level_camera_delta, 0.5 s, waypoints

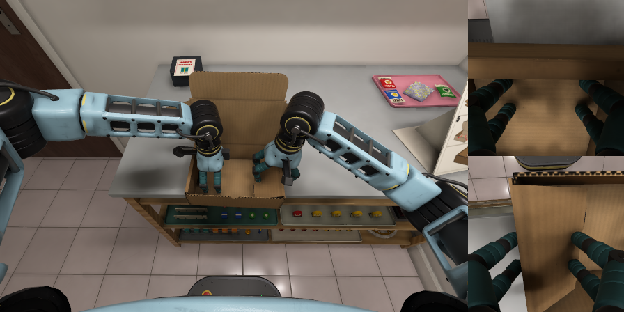R 103 484 283, -10 99 2, -99 -10 5, 55, tips 19 -36 132, 19 36 131, -19 35 131, -19 -35 131. L -60 525 303, 0 100 0, 4 0 100, 74, tips 19 45 131, 19 -45 131, -19 -45 131, -19 44 131. Base. Head 1 55. Camera 1342, 0 82 58, 100 0 0

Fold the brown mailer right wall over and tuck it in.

R504508502499500497491t500506499i500493500m500494500r500506499 L499476500500499500505t500503500i500499500m500499500r500503500
